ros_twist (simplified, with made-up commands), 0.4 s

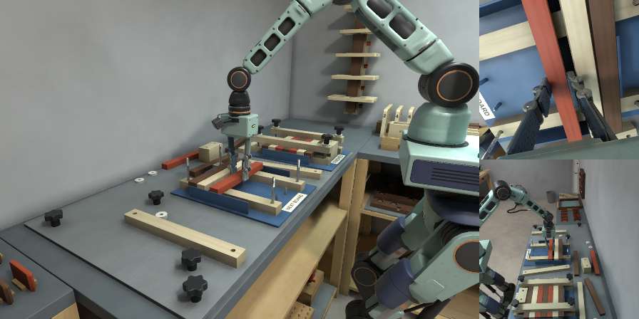R 540 138 67, 0 0 -100, 99 -14 0, 29. Base. Camera 183 919 401, 39 -86 -32, -91 -41 0

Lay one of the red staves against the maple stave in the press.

twist: {linear: {x: 0.001, y: 0.000, z: -0.002}, angular: {x: 0.00, y: 0.00, z: 0.00}}
gripper: {position: 0.044}
cmd_vel: {linear: {x: 0.000, y: 0.000}, angular: {z: 0.000}}
